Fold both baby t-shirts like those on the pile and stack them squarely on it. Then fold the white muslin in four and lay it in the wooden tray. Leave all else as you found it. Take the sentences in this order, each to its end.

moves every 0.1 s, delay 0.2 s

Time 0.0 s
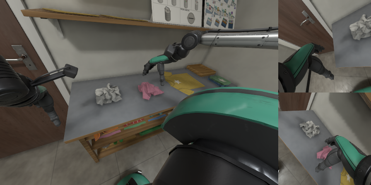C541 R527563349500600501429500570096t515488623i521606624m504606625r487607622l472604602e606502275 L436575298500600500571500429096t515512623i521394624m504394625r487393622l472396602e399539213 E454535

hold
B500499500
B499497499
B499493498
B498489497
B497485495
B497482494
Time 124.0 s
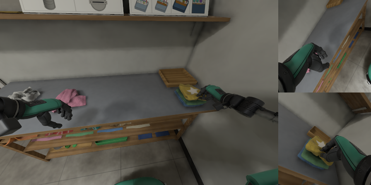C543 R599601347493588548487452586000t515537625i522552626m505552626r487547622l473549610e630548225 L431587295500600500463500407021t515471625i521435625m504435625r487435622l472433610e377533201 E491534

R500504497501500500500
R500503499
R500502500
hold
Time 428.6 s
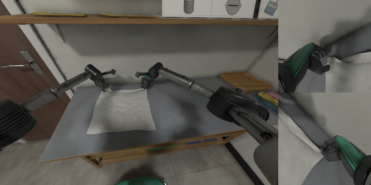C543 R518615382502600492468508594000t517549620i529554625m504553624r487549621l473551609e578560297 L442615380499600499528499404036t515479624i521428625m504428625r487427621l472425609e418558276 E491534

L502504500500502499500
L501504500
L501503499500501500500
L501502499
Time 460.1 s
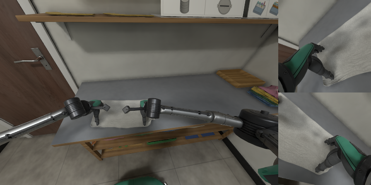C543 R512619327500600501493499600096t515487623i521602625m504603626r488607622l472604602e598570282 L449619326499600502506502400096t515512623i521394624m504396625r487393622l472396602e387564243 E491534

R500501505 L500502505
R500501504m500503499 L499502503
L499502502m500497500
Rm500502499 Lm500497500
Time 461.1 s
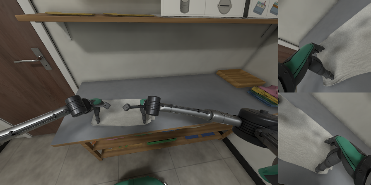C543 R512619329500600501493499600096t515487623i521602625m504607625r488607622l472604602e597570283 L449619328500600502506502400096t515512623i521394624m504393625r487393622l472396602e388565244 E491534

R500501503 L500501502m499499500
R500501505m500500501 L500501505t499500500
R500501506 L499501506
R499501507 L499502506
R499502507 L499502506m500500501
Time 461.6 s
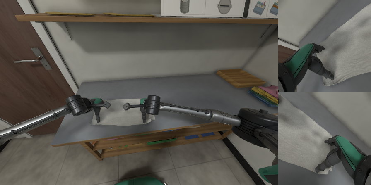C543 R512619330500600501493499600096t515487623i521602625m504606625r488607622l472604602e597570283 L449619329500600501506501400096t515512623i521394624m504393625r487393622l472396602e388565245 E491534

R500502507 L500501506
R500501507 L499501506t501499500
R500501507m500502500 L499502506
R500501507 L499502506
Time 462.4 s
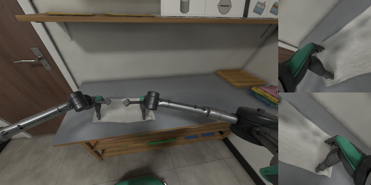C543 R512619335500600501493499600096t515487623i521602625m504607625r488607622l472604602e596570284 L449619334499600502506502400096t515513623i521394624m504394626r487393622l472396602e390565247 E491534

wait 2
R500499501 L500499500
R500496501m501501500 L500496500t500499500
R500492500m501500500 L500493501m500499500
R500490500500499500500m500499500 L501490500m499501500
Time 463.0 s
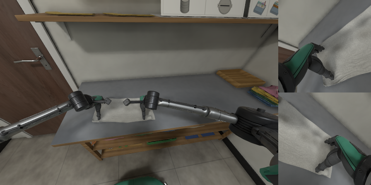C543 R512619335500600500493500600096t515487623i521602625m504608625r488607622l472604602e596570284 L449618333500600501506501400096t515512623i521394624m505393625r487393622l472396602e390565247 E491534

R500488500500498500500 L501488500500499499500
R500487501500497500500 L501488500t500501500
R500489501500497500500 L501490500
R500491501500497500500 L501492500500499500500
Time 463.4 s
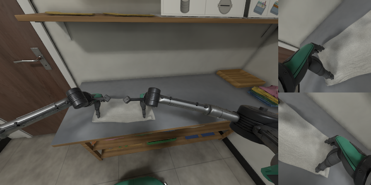C543 R512614336500600500491500600096t515487623i521602625m504607625r488607622l472604602e596568284 L449614334501600501507501400096t515512623i521394624m504393625r487393622l472396602e389564247 E491534

R499493502500496501500 L502494500500498500500
R499495503500495501500 L504495500
R500496504500495500500 L505495500500498499500
R500496504500495500500 L506495500500498499500
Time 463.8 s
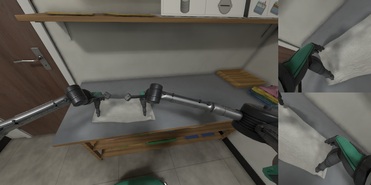C543 R512611336499600500485500599096t515487623i521602625m504607625r488607622l472604602e597567284 L450611334501600501509501400096t515513623i521394624m504393625r487393622l472396602e390564248 E491534

R500496505500494501500 L507496499500498500500
R500496505500493501500 L508496499500497500500
R500496506500492500500 L509497499500497499500
R499496507500491500500 L510497499500497499500
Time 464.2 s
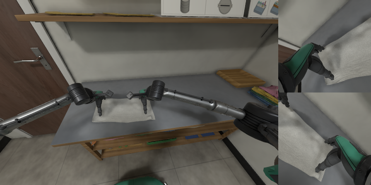C543 R512609339499600500476500597096t515487623i521602625m504607625r488607622l472604602e599565284 L453609333501600501513501401096t515513623i521394624m504393625r487393622l472396602e391564250 E491534

R499496508500491501500 L511497498500496499500
R500496509500491501500 L512497498500496499500
R500497510500490501500 L513497499500496499500
R500497510499489501500 L515497499500496499500
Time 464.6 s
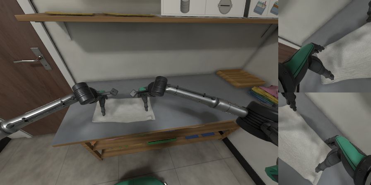C543 R511608342498600500463500593096t515487623i521602625m504607625r488607622l472604602e600563284 L458608333503600501518501402096t515513623i521394624m504393625r487393622l472396602e394566253 E491534

R500498511499488501500e501493502 L516497498500495500500e510501512
R499497512500488501500 L517498498500495500500
R499497512500488501500 L518498498500495499500
R499498513500487501500 L518498498500494498500
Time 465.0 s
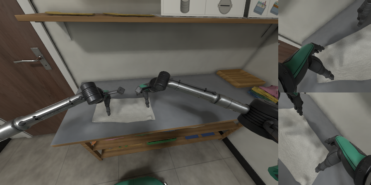C543 R511607347497600498447500585096t515487623i521602625m504607625r488607622l472604602e600561285 L464607332504600502525501403096t515513623i521394624m504393625r487393622l472396602e398567258 E491534

R500498514500486501500 L519498498500494499500
R499498514500485501500 L520498497500494499500
R499499514499485501500 L521498497500494499500
R499499515499484501500 L522499497500494499500
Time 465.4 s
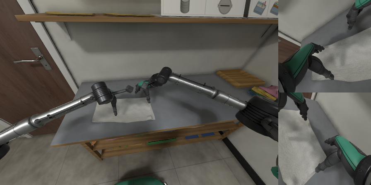C543 R511606353497600497431500572096t515487623i521602625m504607625r488607622l472604602e598560287 L473606331506600502534500406096t515513623i521394624m504393625r487393622l472396602e405569263 E491534

R499499517499484501500 L523499497500493499500
R499499517500484501500 L523500497500493499500
R499499514500485501500 L521500497500494499500e519502510
R499499512500487500500 L518499498501495499500e516500509
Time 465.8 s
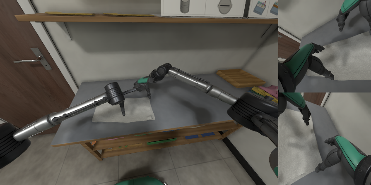C543 R510606360496600494416500553096t515487623i521602625m504607625r488607622l472604602e591560291 L482606330507600502543499410096t515513623i521394624m504393625r487393622l472396602e414572268 E491534

R500499510500490500500 L514498498501496499500
R500500507500493500500 L509500498500497499500
L505500499
R500499501500499500500 L502500500
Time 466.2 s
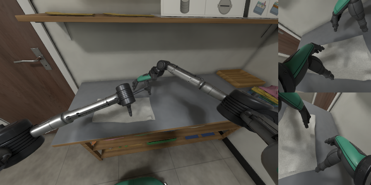C543 R510606364497600493408500540096t515487623i521602625m504607625r488607622l472604602e585560294 L489606329508600504549499413096t515513623i521394624m504393625r487393622l472396602e419573271 E491534

hold
hold
hold
R500500499 B499495506
B497487518
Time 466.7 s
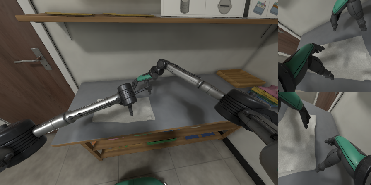C543 R510605364497600493408500539096t515487623i521602625m504607625r488607622l472604602e585560294 L489606329508600504549499413096t515513623i521394624m504393625r487393622l472396602e420573271 E491534

B495478531
L503499499 B493470542
B492463552
B491457560
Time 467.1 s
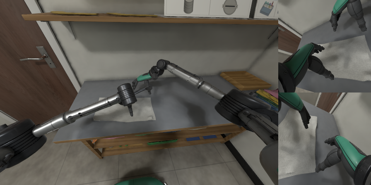C543 R510606364497600493408500539096t515487623i521602625m504607625r488607622l472604602e586560295 L489606329509600503549499413096t515513623i521394624m504393625r487393622l472396602e421573269 E491534

B491452567
B491449571
B490448574
B490448573
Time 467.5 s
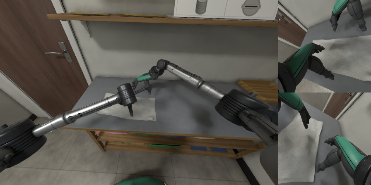C543 R510605364497600493408500539096t515487623i521602625m504607625r488607622l472604602e586560296 L489606329509600504549499413096t515513623i521394624m504393625r487393622l472396602e421573268 E491534

B491450570
B491454565
B491459559
B493465550
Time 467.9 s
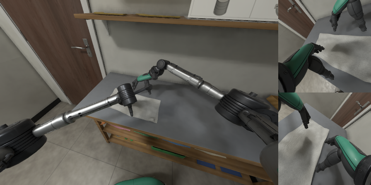C543 R510605364497600493408500539096t515487623i521602625m504607625r488607622l472604602e585560296 L489606329508600504549499413096t515513623i521394624m504393625r487393622l472396602e420573269 E491534

B494472539
B496481527
B497490514
hold
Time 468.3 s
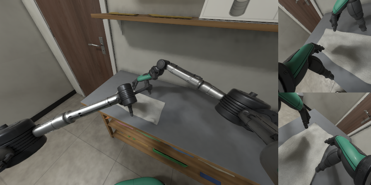C543 R510606364497600493408500539096t515487623i521602625m504607625r488607622l472604602e584560295 L489606329508600504549499413096t515513623i521394624m504393625r487393622l472396602e419573270 E491534

hold
hold
hold
hold
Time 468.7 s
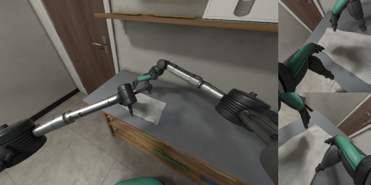C543 R510606364497600493408500539096t515487623i521602625m504607625r488607622l472604602e585560294 L489606329509600504549499413096t515513623i521394624m504393625r487393622l472396602e420573271 E491534

hold
hold
hold
R500501500t500505501i500496500m500493500r500494500l500496502 L500501500t500495501i500505501m500507500r500506500l500504502
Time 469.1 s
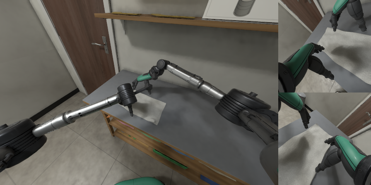C543 R510606364497600493408500539096t515487623i521602625m504607625r488607622l472604602e585560294 L489606329508600504549499413096t515513623i521394624m504393625r487393622l472396602e420573271 E491534

R501502501t500511501i500491500m500488500r500489500l500492504 L501502501t500489501i500511501m500512500r500511500l500508504
R501503502t500512501i500491499m500487500r500488500l500492504 L502504502t500489501i500512500m500513500r500511500l500508504
R501504503t500514500m500487500r500488500 L502505503t500487500i500512500m500513500r500511500
R501506503501499501500t500511500i500493499m500494500r500489500l501494503 L502507503t500496500i500501500m500501500l500506503
R501507504t500506500m500495500r500495500l501492503 L502508504t500488501i500505501m500504501r500508500l500508503
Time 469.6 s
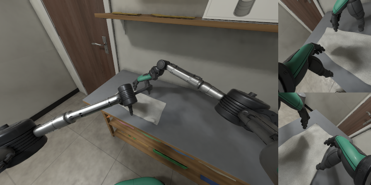C543 R510607365497600493408500539080t515499624i521592626m504594625r488595622l472597606e584561294 L490607330509600503549499413081t516502624i521406625m504406625r487404622l472403606e420573271 E491534

R501507504t500505500i500496500m500499500r500496500 L503508504500501500500t499496500i500503500r500501500
R501507504500500501500t500514500i500493500m500495500l500496501 L503509504t499495500m500505500r500504500
R502507504501500501500t500501500i500499500m500500501 L503509504i500503500m500505500
R502507504501500501500m500498500 L503509504t501490499i500505500
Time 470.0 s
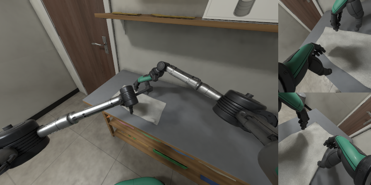C543 R511610366496600494407499538065t515508624i521586625m504589625r488587622l473589609e583562294 L491611332508600503548499412066t515492625i521412626m504411626r487411622l472411609e422574271 E491534

R502507504501499501500m500499500 L503508504t502477497i500512499m500506499
R502508504 L502508504t500502500i500501500m500501500
R501507504 L502507504i500497500m500499500
R500505503 L503506503t499514501
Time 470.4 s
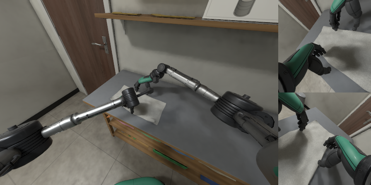C543 R512613368494600495407497537062t515509624i521585625m504586625r488586622l473588609e582564294 L492614333508600503548499412045t516479623i521420625m504416625r487414622l472412609e424575271 E491534

R501503502501500501500 L502504502
R501502501 L501503501
R501501500500500500500 L500501500499501500500
hold
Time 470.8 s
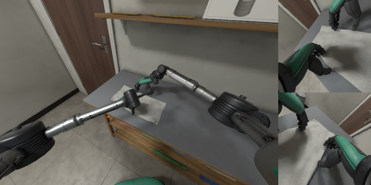C543 R512615370494600495407496537062t515508624i521585625m504586625r488586622l473588609e581564294 L493617335509600503548499412062t515491624i521415625m504414625r487414622l472412609e425576271 E491534

L499499500500500500500
hold
L500500500
L500502500
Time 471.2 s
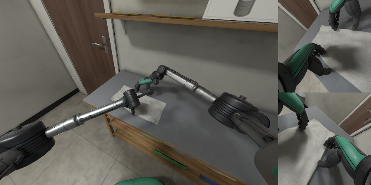C543 R512616370494600495407496537062t515508624i521585625m504586625r488586622l473588609e581564294 L493617335509600502548498412062t515492624i521415625m504414625r487414622l472412609e425576271 E491534

L501503500
L501503500
L500504500
L500504499
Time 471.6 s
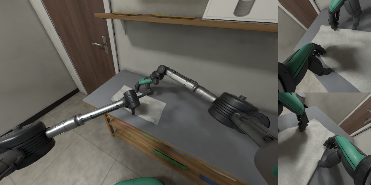C543 R512616370494600495407496537062t515508624i521585625m504586625r488586622l473588609e581564294 L493618335508600503548498412062t515492624i521415625m504415625r487414622l472412609e425576271 E491534

L500503499
R500500501
L500502500m501500501
L501502501
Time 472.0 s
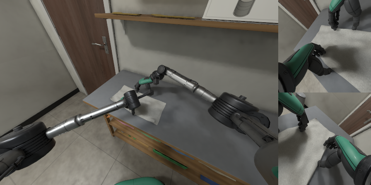C543 R512616370494600495407496537062t515508624i521585625m504586625r488586622l473588609e581564294 L493618335508600503548499412062t515492624i521415625m504414625r487414622l472412609e425576271 E491534

L502501503
L504501505
L504501505m500498501
L504501505
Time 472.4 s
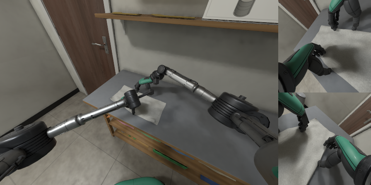C543 R512616370494600495407496537062t515508624i521585625m504586625r488586622l473588609e581564294 L494618336508600503548499412061t515492624i521415625m504416625r487414622l472412609e426576271 E491534

L503501505
L503501505m500497501
L503501505
L503501505
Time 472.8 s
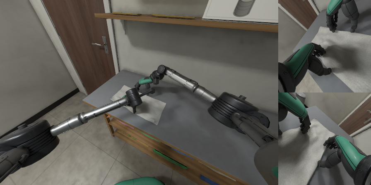C543 R512616370494600495407496537062t515508624i521585625m504586625r488586622l473588609e581564294 L495618338508600503548499412062t515492624i521415625m504416625r487414622l472412609e428576272 E491534

L503501504m501497501
Lm501497501
L501501501
Lm500497501
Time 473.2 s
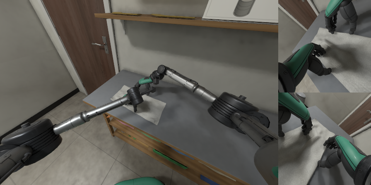C543 R512616370494600495407496537062t515508624i521585625m504586625r488586622l473588609e581564294 L496618340508600503548499412062t515492624i521415625m504415625r487414622l472412609e429576273 E491534

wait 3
L500502500501500501500
L500502499504500502500m500497500
L500501499506499503500
L500501499506499503500
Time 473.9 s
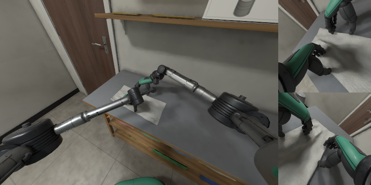C543 R512616370494600495407496537062t515508624i521585625m504586625r488586622l473588609e581564294 L496618340506600507548503412063t515492624i521415625m504413626r487414622l472412609e430576273 E491534

Lm500501500
L500502499501500501500m500502499
hold
L500502500m500502500
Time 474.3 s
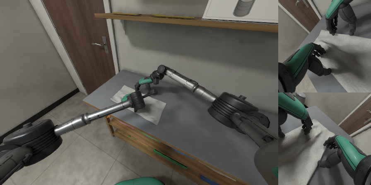C543 R512616370494600495407496537062t515508624i521585625m504586625r488586622l473588609e581564294 L496618340504599511548508413063t515492624i521415625m504414625r487414622l472412609e430576273 E491534

L501502501
L501502502
R500500500 L502501503
L503501504t502498501
L503501505t503498501
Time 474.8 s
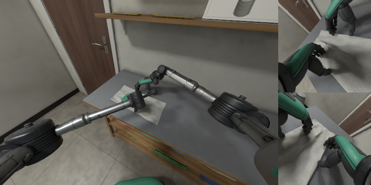C543 R512616370494600495407496537062t515508624i521585625m504586625r488586622l473588609e581564294 L497618341504599511548508413063t513493624i521415625m504415626r487414622l472412609e430576273 E491534

L502501504t503497501
L502501504t504497501
L503501504t504499500
L502501503t502496500i500503500m500502500r500506500l500506500
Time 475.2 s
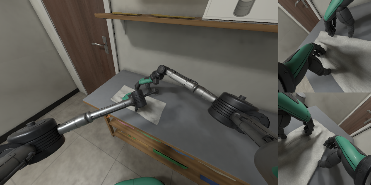C543 R512616370494600495407496537062t515508624i521585625m504586625r488586622l473588609e581564294 L498618342504599511548508413063t514493625i521415625m504415626r487414622l472412609e432575274 E491534

Lt501490499i500506500m500503499l500507500
Lt501484499i500509500m500505499r500506500
Lt501487499m500505499r500505500l500504500
Lt500493500i500505500m500505500r500506500l500505500
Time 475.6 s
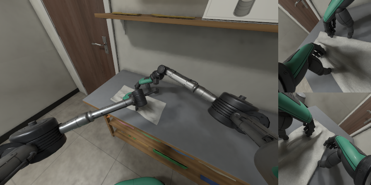C543 R512616370494600495407496537062t515508624i521585625m504586625r488586622l473588609e581564294 L498618343504599511548508413052t515486624i521420625m504418625r487419622l472418609e433575274 E491534

Lt500498500i500504500m500506501r500508500l500508500
Lt499500500m500505500r500507500l500507500
Li500503500m500504500r500506500l500505500
Lm500503500r500505500l500504500
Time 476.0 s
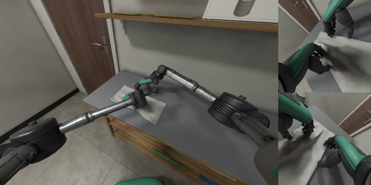C543 R512616370494600495407496537062t515508624i521585625m504586625r488586622l473588609e581564294 L498618343504599511548508413039t515480624i521426625m504425625r487427622l472426609e433575274 E491534

L500498500
R500500499 L500497500m500502500l500503500
R500500498 L500496500500501500500i500501500r500502500
R499501498 L500497499
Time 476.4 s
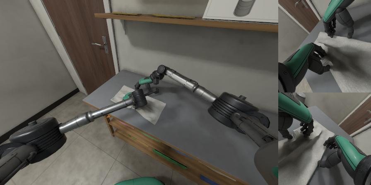C543 R512616370494600495407496537062t515508624i521585625m504586625r488586622l473588609e581564294 L498617343504599511548508413037t515480624i521428625m504428625r487432622l472430609e433575274 E491534

R499501498 L499498498i500498500m500498500r500498500l500497500
R499502498 L498499497499500499500t500506500i500492500m500493500r500489500l501488500
R499502498 L497500496t500512500i500487500m500487500r500483500l500482500
L498500497i500489500r500485500l501487500
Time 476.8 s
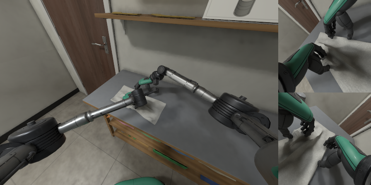C543 R512616369494600495407496537062t515508624i521585625m504586625r488586622l473588609e581565294 L498616342504599511548507412040t515480624i521426625m504426625r487430622l472427610e432575274 E491534

R500500499 Li500493500m500493500r500490499
Ll500497499
hold
Ll500498500
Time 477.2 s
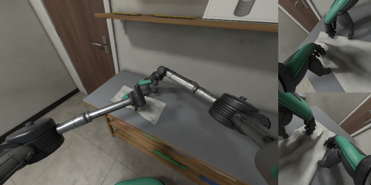C543 R512617369494600495407496537062t515508624i521585625m504586625r488586622l473588609e581565294 L497617342505599510548507412061t515491624i521415626m504415625r487414621l473414610e431575273 E491534

hold
L500500501
R500501499500499500500 L501501501499501499500
R499502499 L501501502498501499500
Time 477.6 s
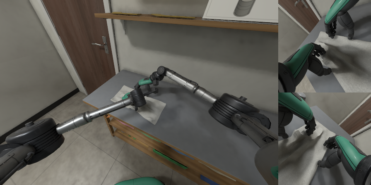C543 R512617369494600495407496537062t515508624i521585625m504586625r488586622l473588609e581565294 L497617342504599510548507412062t515492624i521415626m504415625r487414621l473411609e431575274 E491534

R499502499500499500500 L501501502
R500502499 L501501502499501499500
R500502499500499500500 L501501502499501499500
R500501499
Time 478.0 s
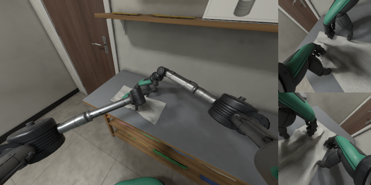C543 R511618368494600495407496536063t515508624i521585625m504586625r488586622l473588609e581565294 L498617343506600508546504412062t515492624i521415626m504415625r487414621l473412610e432575274 E491534

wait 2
R500500500
R500501500 L500502500
R500503499 L501503500
R499504499 L501504500
